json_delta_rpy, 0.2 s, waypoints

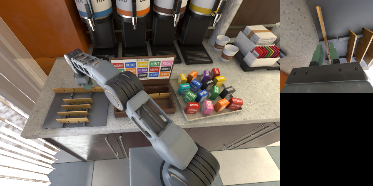R 522 415 69, 0 0 -100, -100 2 0, 20. Base. Head -4 53. Camera 14 161 645, 60 -4 -80, -7 -100 0

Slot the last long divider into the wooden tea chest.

{"arm": {"position": {"x": 0.2, "y": 3.1, "z": -21.1}, "rotation": {"roll": 0.5, "pitch": 0.0, "yaw": -0.5}, "grip": 0.00}}
